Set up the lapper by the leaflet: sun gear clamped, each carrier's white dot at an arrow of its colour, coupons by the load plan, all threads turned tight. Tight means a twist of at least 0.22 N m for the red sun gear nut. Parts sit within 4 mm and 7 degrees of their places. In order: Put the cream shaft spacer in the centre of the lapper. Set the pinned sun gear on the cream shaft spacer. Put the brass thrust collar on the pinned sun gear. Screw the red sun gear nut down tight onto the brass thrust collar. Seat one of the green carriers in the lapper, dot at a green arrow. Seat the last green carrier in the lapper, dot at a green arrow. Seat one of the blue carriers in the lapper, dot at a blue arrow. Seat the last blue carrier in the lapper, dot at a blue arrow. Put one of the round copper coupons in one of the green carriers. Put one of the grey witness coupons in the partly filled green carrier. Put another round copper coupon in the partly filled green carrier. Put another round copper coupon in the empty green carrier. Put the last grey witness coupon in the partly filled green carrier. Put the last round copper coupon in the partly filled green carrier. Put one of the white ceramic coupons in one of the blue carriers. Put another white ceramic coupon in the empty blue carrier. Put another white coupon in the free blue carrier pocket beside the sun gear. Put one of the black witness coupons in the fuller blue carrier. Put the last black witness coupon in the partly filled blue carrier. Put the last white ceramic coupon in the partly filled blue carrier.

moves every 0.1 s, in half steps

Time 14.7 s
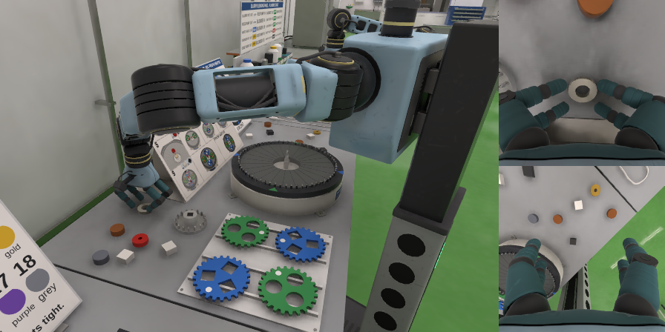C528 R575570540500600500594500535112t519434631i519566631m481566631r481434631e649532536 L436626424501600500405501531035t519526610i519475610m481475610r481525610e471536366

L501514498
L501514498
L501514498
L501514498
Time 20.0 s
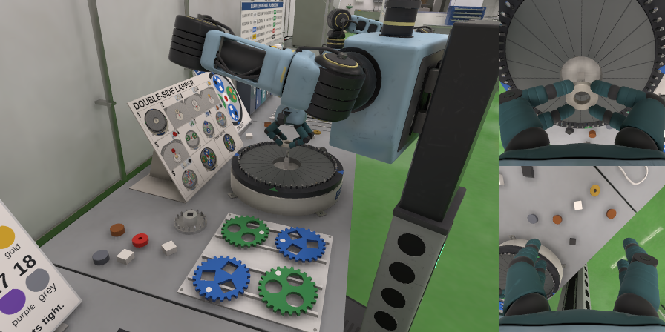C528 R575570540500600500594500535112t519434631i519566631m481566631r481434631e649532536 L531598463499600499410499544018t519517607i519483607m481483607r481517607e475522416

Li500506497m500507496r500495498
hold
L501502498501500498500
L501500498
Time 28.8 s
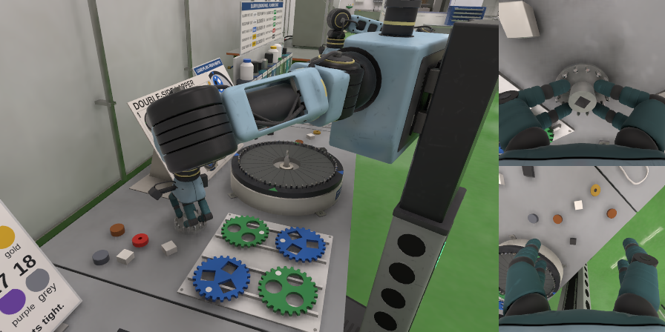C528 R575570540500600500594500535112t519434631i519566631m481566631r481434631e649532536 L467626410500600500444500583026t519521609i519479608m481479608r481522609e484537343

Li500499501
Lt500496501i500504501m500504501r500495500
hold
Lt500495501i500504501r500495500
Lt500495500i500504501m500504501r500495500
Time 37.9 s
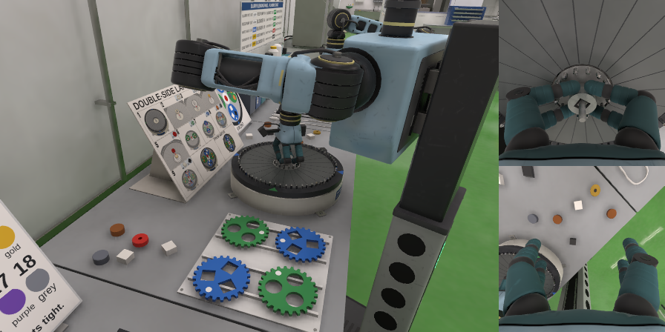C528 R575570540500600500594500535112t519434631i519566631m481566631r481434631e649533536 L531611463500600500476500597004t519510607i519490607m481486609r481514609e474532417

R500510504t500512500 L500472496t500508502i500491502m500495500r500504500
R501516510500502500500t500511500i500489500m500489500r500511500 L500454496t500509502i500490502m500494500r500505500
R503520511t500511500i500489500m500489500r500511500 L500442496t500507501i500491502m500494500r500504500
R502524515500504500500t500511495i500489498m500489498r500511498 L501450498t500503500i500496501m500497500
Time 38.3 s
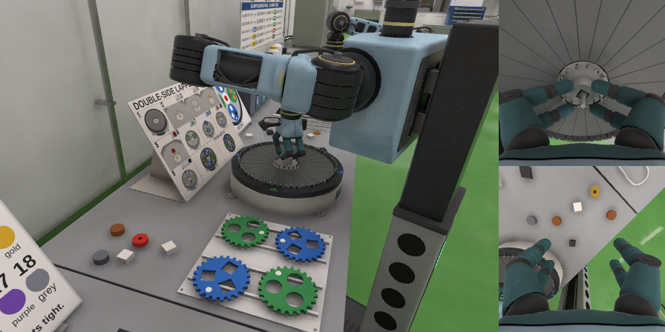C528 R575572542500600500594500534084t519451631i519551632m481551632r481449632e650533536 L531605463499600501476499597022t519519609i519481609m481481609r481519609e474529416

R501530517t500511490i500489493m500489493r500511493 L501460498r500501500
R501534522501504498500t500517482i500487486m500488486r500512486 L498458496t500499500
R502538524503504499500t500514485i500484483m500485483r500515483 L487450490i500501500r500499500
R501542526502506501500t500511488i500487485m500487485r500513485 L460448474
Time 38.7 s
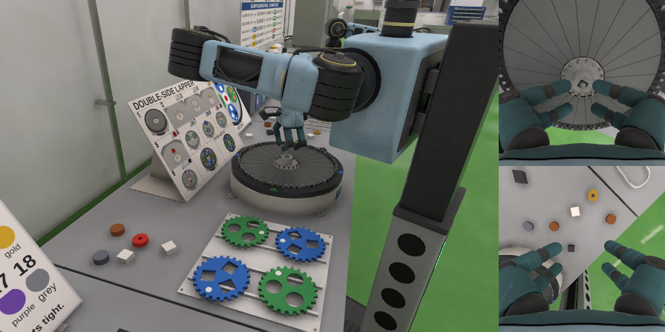C528 R575577545500600499595500532054t519467618i519537623m481538623r481462623e650533536 L531599463500600501476499597024t519520609i519480609m481480609r481520609e474526414

R502544527502506501500t500508493i500491489m500490489r500510489 L428454457t500502500i500498500m500498500r500502500
R502544527502506501500t500507497i500492494m500491494r500509494 L402466441
R501544526t500503499i500492497m500492497r500508497 L388476430
R500544528502504501500t500503500i500497499m500497499r500503499 L382484424t500501500
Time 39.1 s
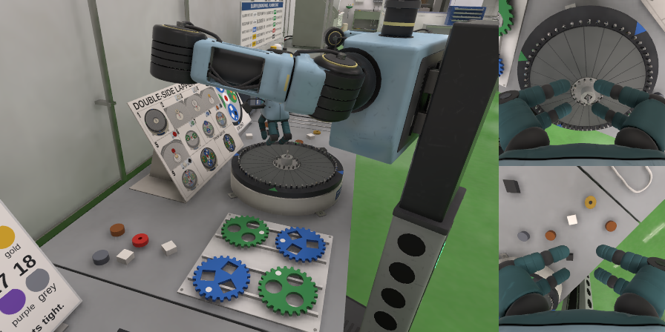C528 R575586551500600500596500529029t519478609i519523610m481523610r481477610e650534536 L517591455500600501476499597027t519521609i519478609m481478609r481522609e469524396

R502544527502504501500i500497499m500497499r500503499 L383486423e502506349
R504544528502506501500t500503499i500497498m500497498r500503498 L385488419
R504544528t500501500i500498500m500498500r500502500 L387490416
R502546527501506498500i500499500m500499500r500501500 L391492409
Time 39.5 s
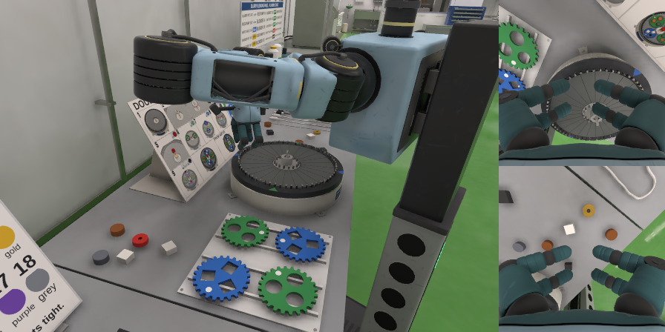C528 R575592555500600500596500527024t519480609i519520609m481520609r481480609e650535536 L500589444500600501476499597028t519522609i519478609m481478609r481522609e470526371

R501546529t500499500 L394494404
R501546529502504501500 L400494398
R502546527502504501500 L406494399
R502546527502506501500 L420494408
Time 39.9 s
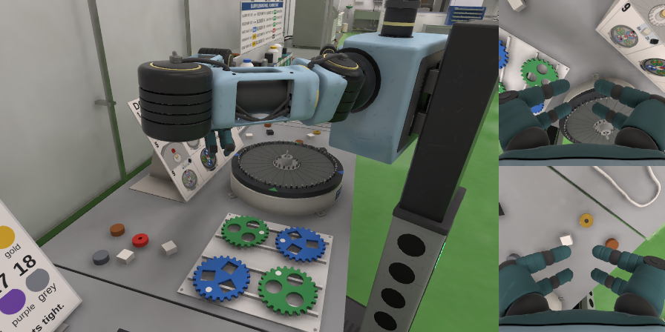C528 R576601560500600500597500524024t519480609i519520609m481520609r481480609e648536537 L481588427500600501476499597028t519522609i519478609m481478609r481522609e479531350

R503546525 L436496424
R503546525502504501500 L458498449
R503548525
R504548524502504501500
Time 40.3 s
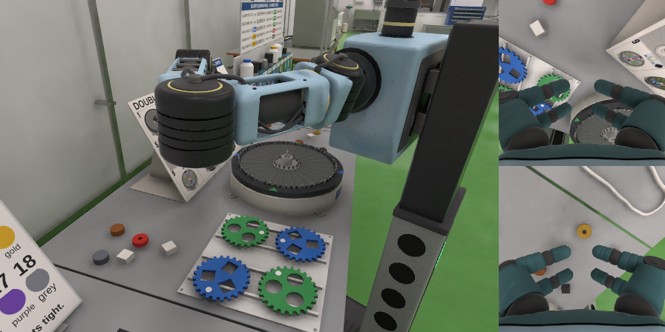C528 R576609565500600500598500522024t519480609i519520609m481520609r481480609e646538538 L473587417500600501476499597028t519522609i519478609m481478609r481522609e486534341

R504544521
R504540516
R504536512
R506534506
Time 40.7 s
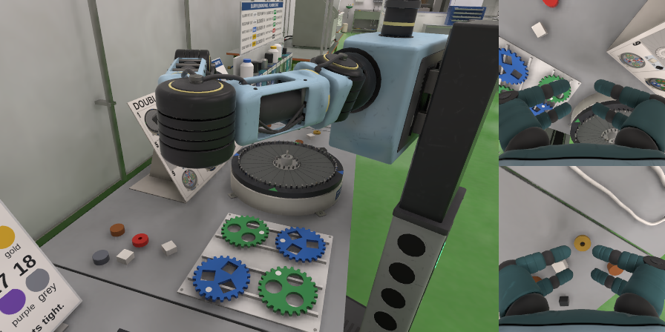C528 R576616568500600500598500520024t519480609i519520609m481520609r481480609e644539539 L473587417500600500476499597028t519522609i519478609m481478609r481522609e486534341

R503530502
R502526501
R500522500
R501520498
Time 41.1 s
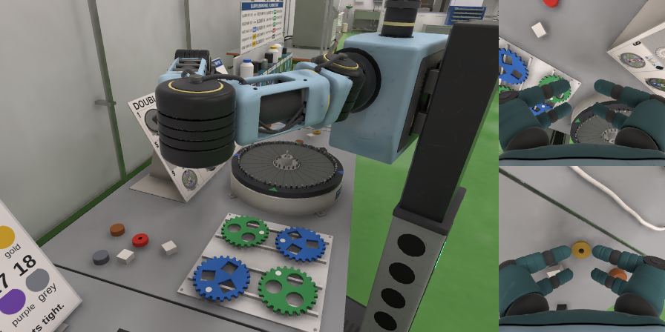C528 R576621569500600500598500520024t519480609i519520609m481520609r481480609e643541540 L473588417500600500476500597028t519522609i519478609m481478609r481522609e486534341

R501516498
R501512498500500500500
hold
hold
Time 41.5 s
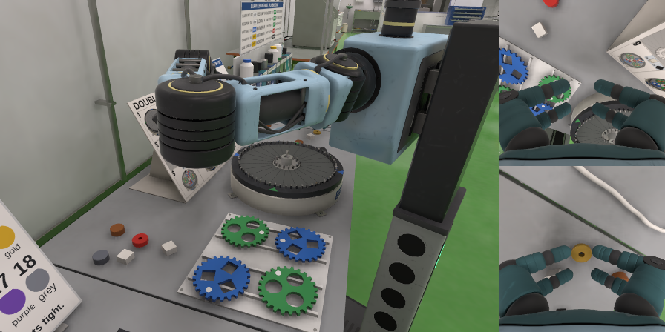C528 R576623569500600500598500520024t519480609i519520609m481520609r481480609e642541540 L473588417500600500476500597028t519522609i519478609m481478609r481522609e486534341

hold
hold
R501500498500508500500
R501504498500520500500
R499510497500526500500
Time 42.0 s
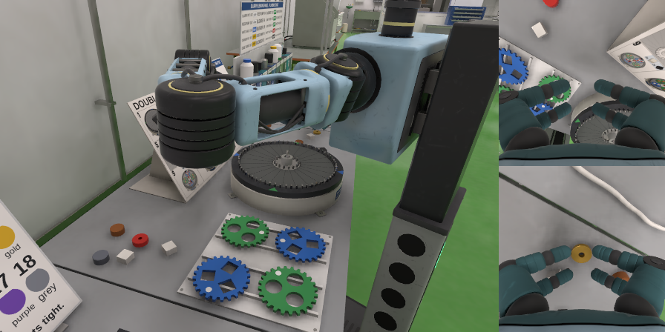C528 R576624569500600500599500516024t519480609i519520609m481520609r481480609e642541540 L473588417500600500476500597028t519522609i519478609m481478609r481522609e486534341

R499512497500520500500
R499514497
R501514498
R501514498
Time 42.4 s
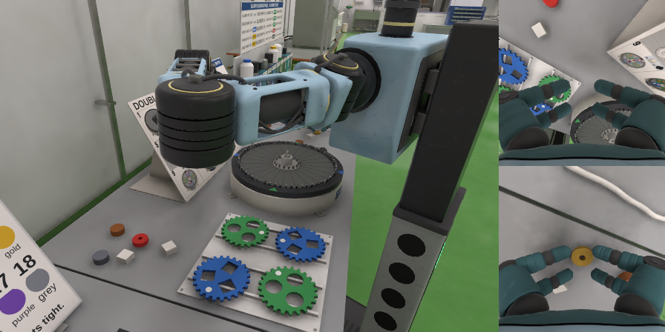C528 R576626568500600500600500508024t519480609i519520609m481520609r481480609e641542540 L473588417500600500476500597028t519522609i519478609m481478609r481522609e486534341

R501514498
R501514498
R501514498
R501514498
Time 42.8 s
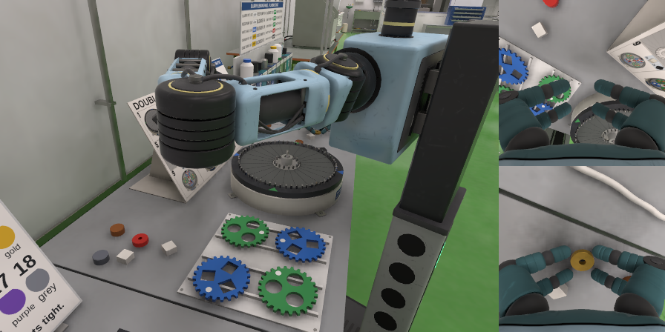C528 R576628568500600500600500508024t519480609i519520609m481520609r481480609e641543540 L473588417500600500476500597028t519522609i519478609m481478609r481522609e486534341

R501514498
R501514498
R501498498
Rt500500501
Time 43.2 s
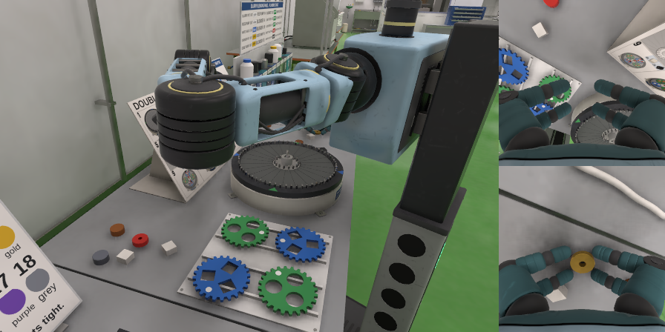C528 R576629568500600500600500507023t519480608i519520608m481520608r481481608e640543541 L473588417500600501476499597028t519522609i519478609m481478609r481522609e486534341

Rr500499501
Rr500499501
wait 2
R503502499
R503506499502500501500t500505500i500495500m500495500r500505500
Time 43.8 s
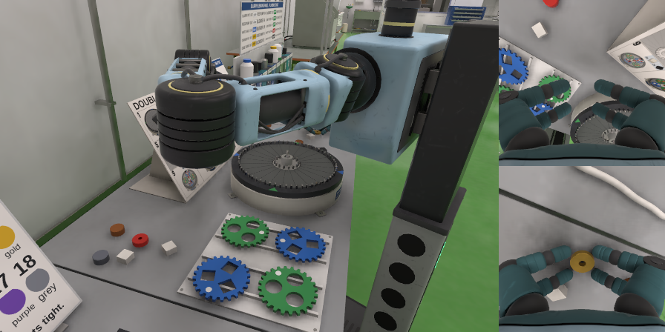C528 R576629568500600500600500508024t519480609i519520609m481520609r481480609e640543540 L473588417500600500476500597028t519522609i519478609m481478609r481522609e486534341

hold
R503506499t500505500i500495500m500495500r500505500
Rt500505500i500495500m500495500r500505500
Rt500505501i500495501m500496501r500504501
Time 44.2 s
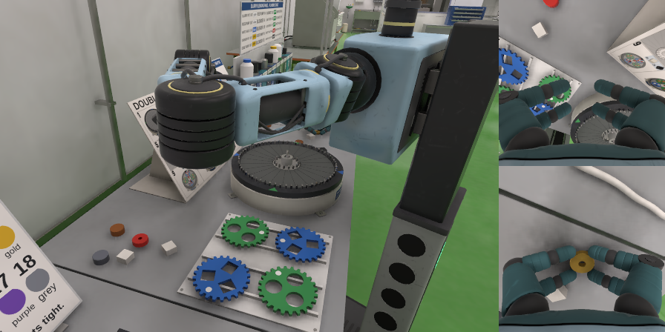C528 R576629568500600501600500508012t519486609i519514609m481514608r481486608e641543540 L473588417500600500476499597028t519522609i519478609m481478609r481522609e486534341

Rt500505501m500496501r500504501
Rt500498501i500496501m500502501r500504501
Rt500500499i500499500m500499500r500501500
Rt500503498i500496497m500496498r500503498
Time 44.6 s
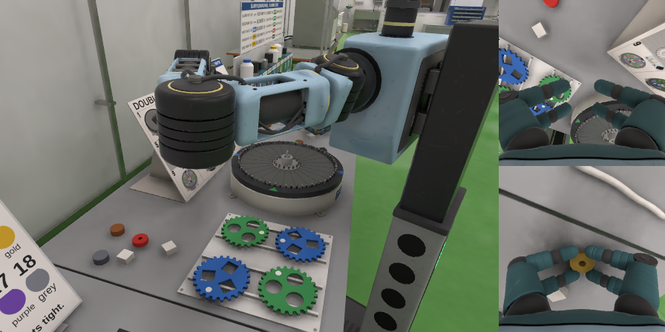C528 R576629568500600501600500507007t519488609i519511609m481513609r481489609e641543540 L473588417500600500476499597028t519522609i519478609m481478609r481522609e486534341

Rt500506496i500494495m500492495r500506495
Rt500507496i500492494m500491494r500508494
R501496498
R501486498t500505497
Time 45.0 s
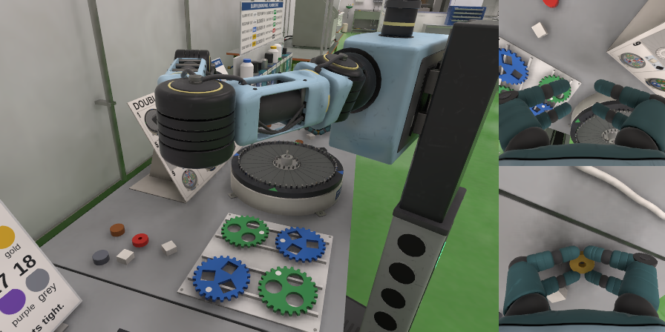C528 R576629568500600500600500508004t519490608i519510608m481511608r481490608e641543540 L473588417500600500476500597028t519522609i519478609m481478609r481522609e486534341

R501474498
R500462496
R496452479
R490446459
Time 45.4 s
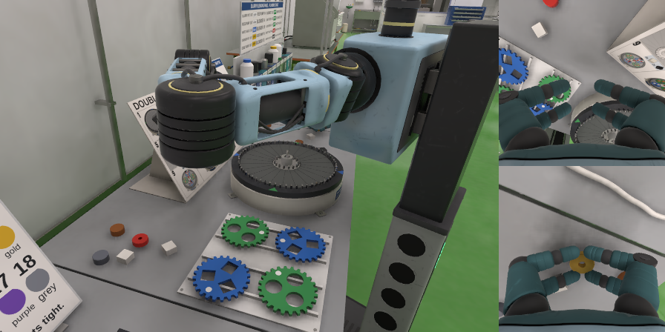C528 R576625568500600501600500508004t519490608i519510608m481511608r481490608e642542540 L473587417500600500476500597028t519522609i519478609m481478609r481522609e486534341

R475446429
R463448403
R453454383
R449456376
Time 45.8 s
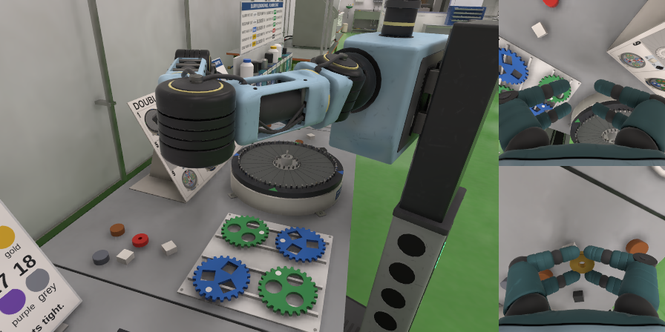C528 R571616554500600501600500508003t519490608i519510608m481511608r481490608e643540539 L473587417500600500476500597028t519522609i519478609m481478609r481522609e486534341

R446460372
R446462372
R445464371497500501500
R445464371e429514525
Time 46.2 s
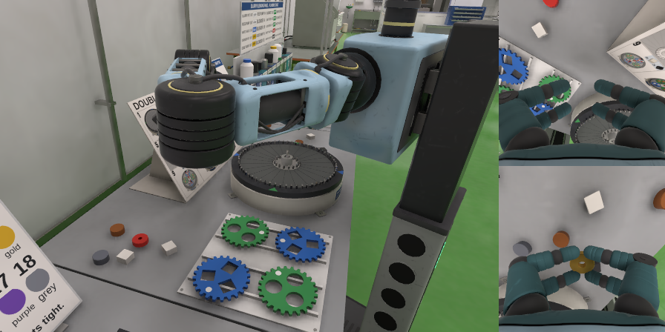C528 R563610536500600501600500508003t519490608i519510608m481511608r481490608e637542542 L473588417500600500476500597028t519522609i519478609m481478609r481522609e486534341

R446464369
R447464370
R447464370
R446464372
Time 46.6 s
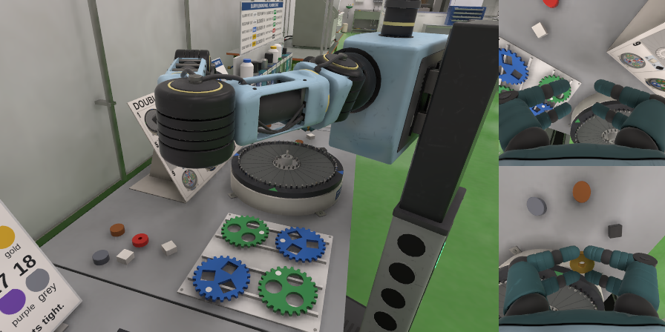C528 R553604513500600501600500508003t519490608i519510608m481511608r481490608e622545546 L473588417500600500476500597028t519522609i519478609m481478609r481522609e486534341

R446464372
R446464372
R447466370e353508477
R447466370
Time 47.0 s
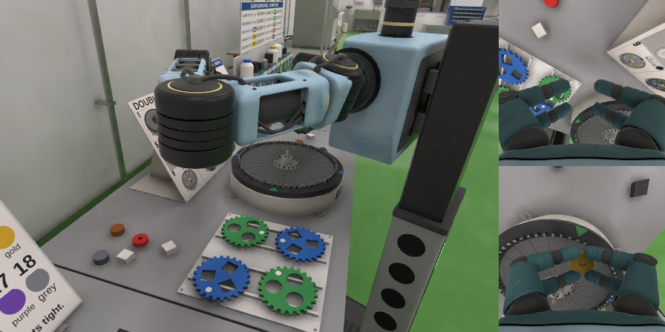C528 R544598492500600501600500508003t519490608i519510608m481511608r481490608e599548544 L473588417500600500476500597028t519522609i519478609m481478609r481522609e486534341

R447470370
R448476373
R453492383
R461510402
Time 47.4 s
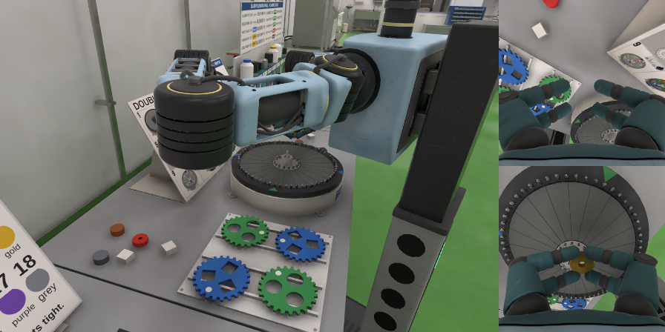C528 R535594471501600501600499508003t519490608i519510608m481511608r481490608e575549535 L473588417500600500476500597028t519522609i519478609m481478609r481522609e486534341

R475528433
R487538467
R497530489
R501518498
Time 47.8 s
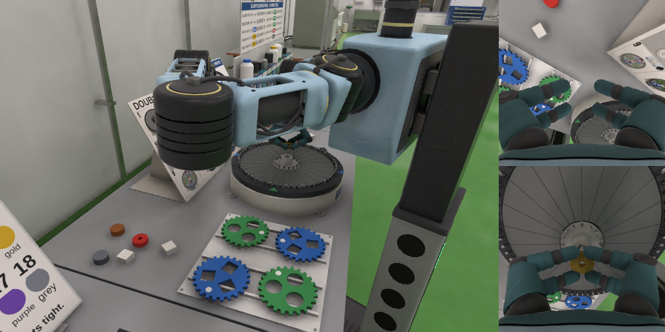C528 R531599463500600501600500508003t519490608i519510608m481511608r481490608e569551529 L473588417500600500476499597028t519522609i519478609m481478609r481522609e486534341

hold
hold
hold
hold
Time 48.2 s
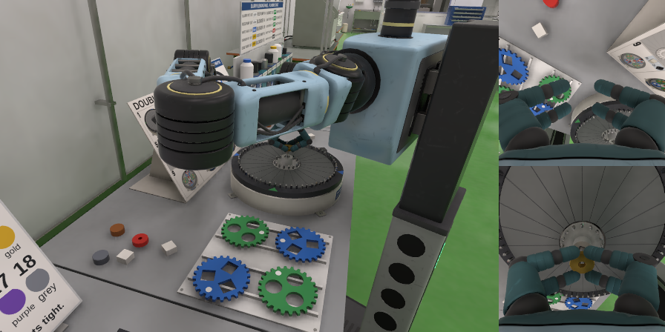C528 R531600463500600500600500508003t519490608i519510608m481511608r481490608e569552529 L473588417500600500476499597028t519522609i519478609m481478609r481522609e486534341

hold
hold
R505500503
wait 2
R503498502
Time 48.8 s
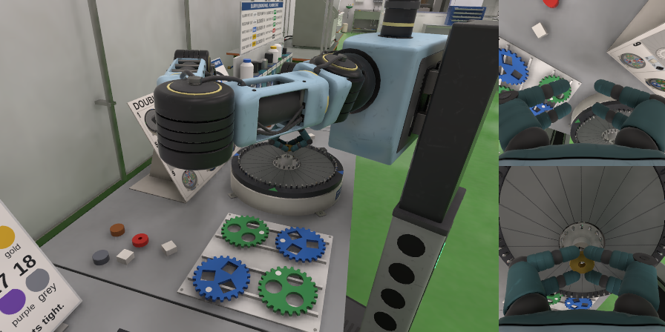C528 R532600463500600500600500508003t519490608i519510608m481511608r481490608e569552529 L473588417500600500476499597028t519522609i519478609m481478609r481522609e486534341

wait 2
R503500499
R503502499
R503504499
R503508499
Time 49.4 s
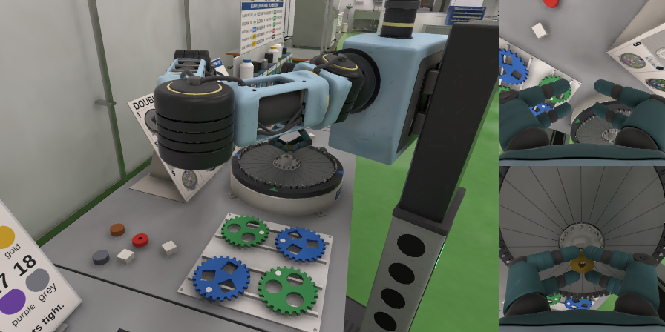C528 R532601463500600500600500508003t519490608i519510608m481511608r481490608e569552529 L473588417500600500476499597028t519522609i519478609m481478609r481522609e486534341

R503510499
R503512499
R503512499
R502514501
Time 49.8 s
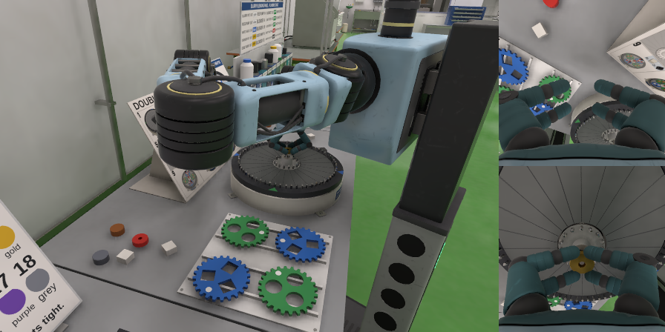C528 R532603463500600500600500508003t519490608i519510608m481511608r481490608e570553529 L473588417500600500476499597028t519522609i519478609m481478609r481522609e486534341

R502514501
R502512501
R503512499
R504512500
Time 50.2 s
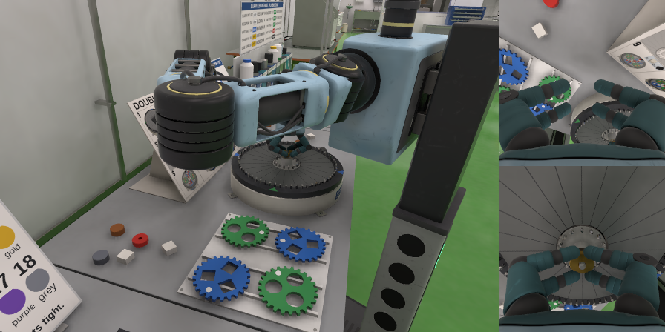C528 R532605463500600500600500508003t519490608i519510608m481511608r481490608e570554529 L473588417500600500476499597028t519522609i519478609m481478609r481522609e486534341

R504514500
R503512499
R502510501
R503498499
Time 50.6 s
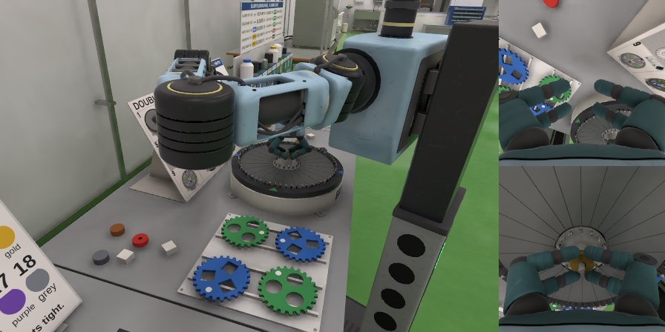C528 R532607463500600500600500508003t519490608i519510608m481511608r481490607e570554529 L473588417500600501476499597028t519522609i519478609m481478609r481522609e486534341

hold
hold
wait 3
R502500501i500494496r500506496
R502498501t500502499i500497499m500497498r500503499 L501500498500498500500
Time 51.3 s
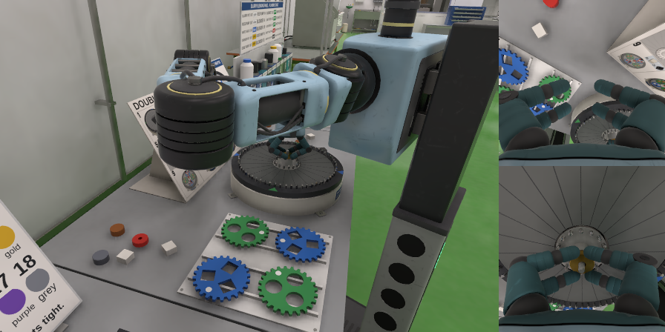C528 R532606463500600500600500508003t519490608i519510608m481511608r481490608e570554529 L473588417500600500476499597028t519522609i519478609m481478609r481522609e486534341

R502488501t500499500i500501500m500501500r500499500 L487512487500488500500
R502474501t500497500i500503500m500503500r500497500 L470526473500474500500
R503466499t500495500i500505500m500505500r500495500 L449546453500456500500
R504462500 L432560438500440500500
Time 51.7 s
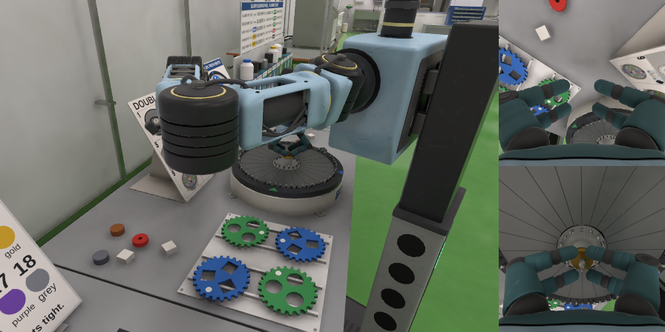C528 R532604464500600500600500508007t519488608i519512608m481513608r481488608e570553529 L470590414500600501468499595028t519522609i519478609m481478609r481522609e488535339

R505454503t500496500i500504500r500496500 L419570428499432502500
R509448512498502499500t500498501i500503501m500501501r500498501 L415574423499428502500
R519448542r500498501 L414576422499428502500
R533454573t500495501i500505501m500504501r500495501 L415578423499428502500
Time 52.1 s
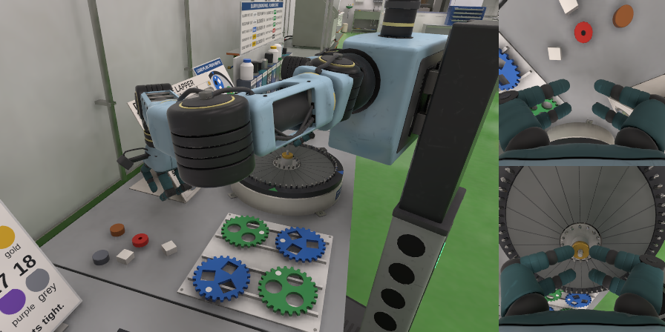C528 R533596465500600500600500507016t519484609i519516609m481517608r481484609e571550531 L455603402501600501431500573028t519522609i519478609m481478609r481522609e492537336

R547466601500500500500 L425576431499434502500
R555476615 L435572442500444504500
R558484621m500502500 L456564460500462504500
R559488624 L476554478
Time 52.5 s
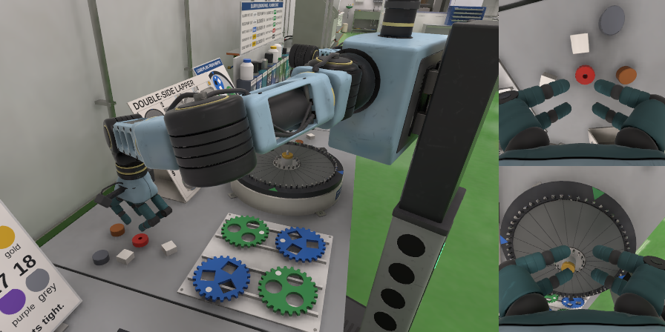C528 R540591483499600499600501507025t519479609i519521609m481520609r481479609e588547542 L443616392501600501412500547028t519522609i519478609m481478609r481522609e491537336

R560490625 L493536491
R562492626
R566494624
R567494622 L502500501
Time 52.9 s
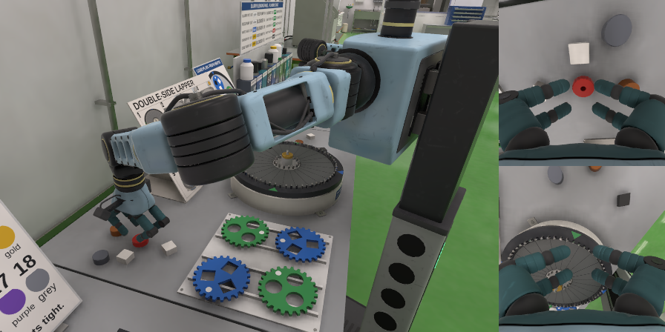C528 R548589500499600499600501507025t519479609i519521609m481521609r481479609e612544547 L442620391500600501410500544028t519522609i519478609m481478609r481522609e490537337

R573494619
R577494616
R580494611
R582494605
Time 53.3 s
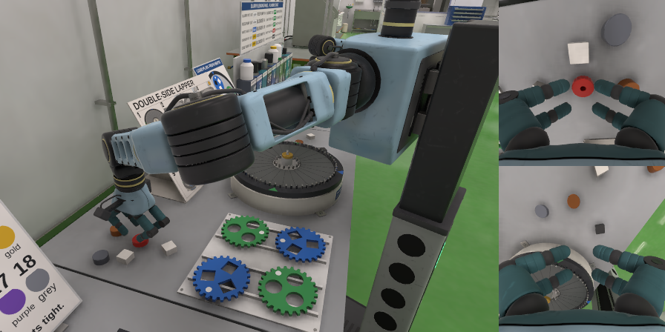C528 R561588522499600499600501507025t519479609i519521609m481521609r481479609e635539543 L442621391499600501410499544028t519522609i519478609m481478609r481522609e490537337

R574494591
R562496575
R539496547
R521498524
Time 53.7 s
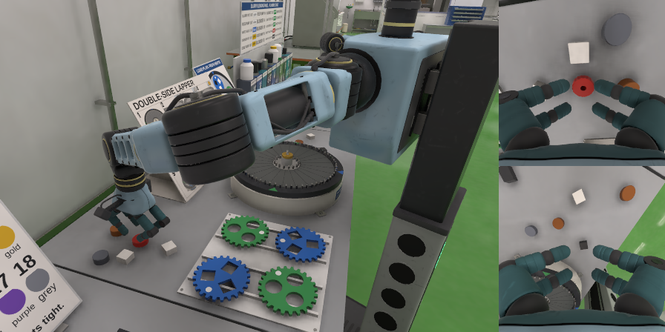C528 R571588535499600499600501507025t519479609i519521609m481521609r481479609e648535537 L442620391499600501410499544028t519522609i519478609m481478609r481522609e490537337

hold
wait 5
L502498501
hold
hold
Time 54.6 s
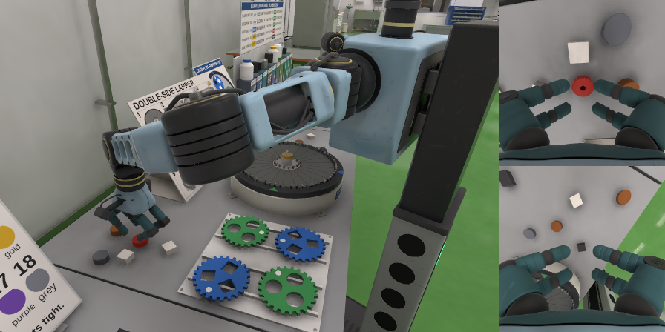C528 R572588536500600500600500507025t519479609i519521609m481521609r481479609e648535537 L442620391499600500410499544028t519522609i519478609m481478609r481522609e490537337

L503516502
L502534504
L502542501
R501500498 L502538501
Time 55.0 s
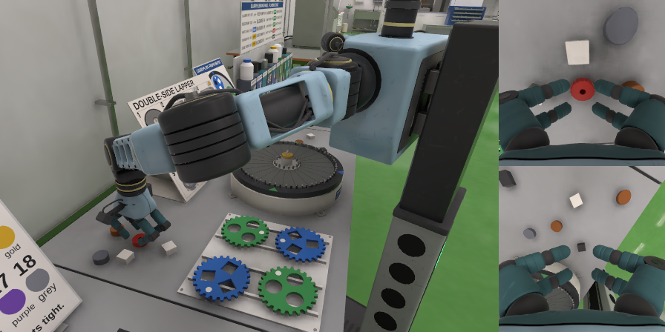C528 R572588536500600500600500507025t519479609i519521609m481521609r481479609e648535537 L442625391499600500410499544028t519522609i519478609m481478609r481522609e488538339

L502528501
L503520499
hold
hold
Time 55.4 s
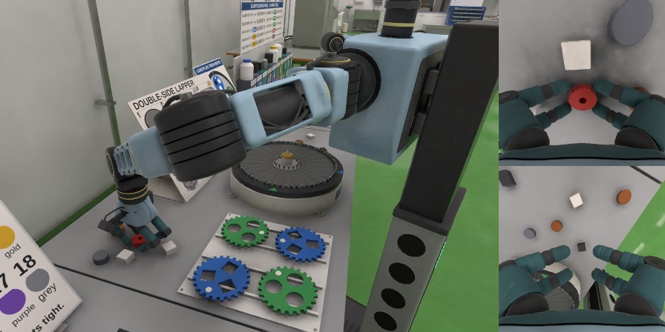C528 R572588536500600500600500507025t519479609i519521609m481521609r481479609e648535537 L442629391499600500410499544028t519522609i519478609m481478609r481522609e487538340

hold
Lt500495500i500505500m500505500r500495500
hold
Lt500495500i500505500m500505500r500495500
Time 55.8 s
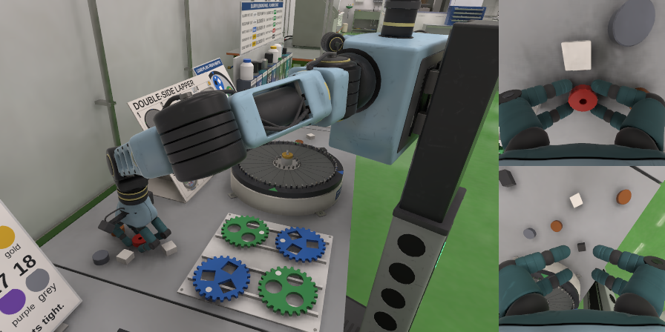C528 R572588536500600500600500507025t519479609i519521609m481521609r481479609e648535537 L442629391499600500410499544020t519518609i519482609m481482609r481518609e487538340

Lt500495500i500505500m500505500r500495500
Lt500495500i500505500m500505500r500495500
Lt500495500i500505500m500505500r500495500
Lt500500499i500501499m500501499r500499499
